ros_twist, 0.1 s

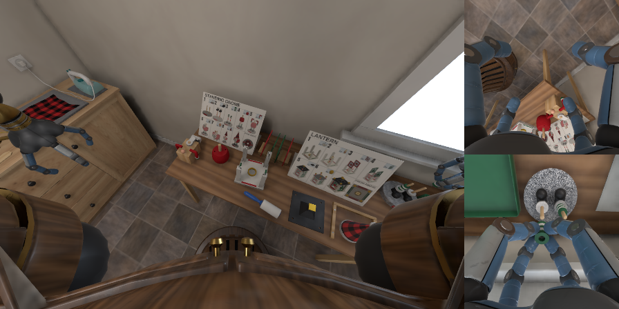R 380 -967 210, 0 0 -100, 94 34 0, 17, tips 0 -18 178, 18 0 179, 0 19 178, -18 0 179. L 440 647 343, 0 0 -100, 45 89 0, 130, tips 0 75 179, 74 0 179, 0 -74 179, -75 0 179. Base. Head 0 57. Camera 103 -1 870, 54 0 -84, 0 -100 0

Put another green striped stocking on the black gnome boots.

right_twist: {linear: {x: 0.006, y: 0.000, z: -0.076}, angular: {x: 0.00, y: 0.05, z: 0.00}}
right_gripper: {position: 0.002}
right_thumb: {thumb_x: 0.000, thumb_y: 0.000, thumb_z: 0.000}
right_index: {index_x: 0.000, index_y: 0.000, index_z: 0.000}
right_middle: {middle_x: 0.000, middle_y: 0.000, middle_z: 0.000}
right_ring: {ring_x: 0.000, ring_y: 0.000, ring_z: 0.000}
left_twist: {linear: {x: 0.000, y: 0.000, z: 0.000}, angular: {x: 0.00, y: 0.00, z: 0.00}}
left_gripper: {position: 0.130}
left_thumb: {thumb_x: 0.000, thumb_y: 0.000, thumb_z: 0.000}
left_index: {index_x: 0.000, index_y: 0.000, index_z: 0.000}
left_middle: {middle_x: 0.000, middle_y: 0.000, middle_z: 0.000}
left_ring: {ring_x: 0.000, ring_y: 0.000, ring_z: 0.000}
cmd_vel: {linear: {x: 0.000, y: 0.000}, angular: {z: 0.00}}
head: {pan: 0.00, tilt: 0.00}
